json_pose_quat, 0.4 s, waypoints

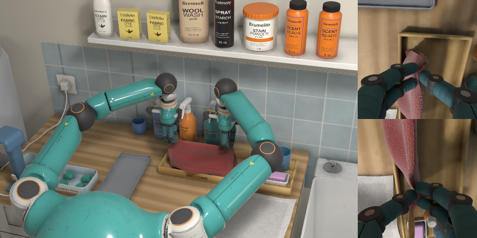R 605 -211 143, 8 0 -100, 100 -1 8, 0, tips 0 -9 145, 12 6 147, -12 6 147. L 598 -12 141, 8 -1 -100, 100 0 8, 0, tips 0 10 146, 12 -7 147, -12 -7 146. Base. Camera -925 -591 1258, 79 29 -54, 31 -95 -5
{"right": {"position": [0.605, -0.211, 0.143], "rotation": [0.031, 0.711, 0.702, 0.029], "gripper": 0.000, "thumb": [0.000, -0.009, 0.145], "index": [0.012, 0.006, 0.147], "middle": [-0.012, 0.006, 0.147]}, "left": {"position": [0.598, -0.012, 0.141], "rotation": [0.032, 0.706, 0.707, 0.024], "gripper": 0.000, "thumb": [0.000, 0.010, 0.146], "index": [0.012, -0.007, 0.147], "middle": [-0.012, -0.007, 0.146]}, "base": [0.000, 0.000, 0.000]}

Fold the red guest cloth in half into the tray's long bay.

{"right": {"position": [0.645, -0.212, 0.109], "rotation": [0.071, 0.705, 0.702, 0.070], "thumb": [0.000, 0.007, 0.138], "index": [0.012, -0.007, 0.141], "middle": [-0.012, -0.007, 0.141]}, "left": {"position": [0.638, -0.012, 0.107], "rotation": [0.071, 0.704, 0.703, 0.065], "thumb": [0.000, -0.007, 0.137], "index": [0.012, 0.006, 0.140], "middle": [-0.012, 0.005, 0.141]}}
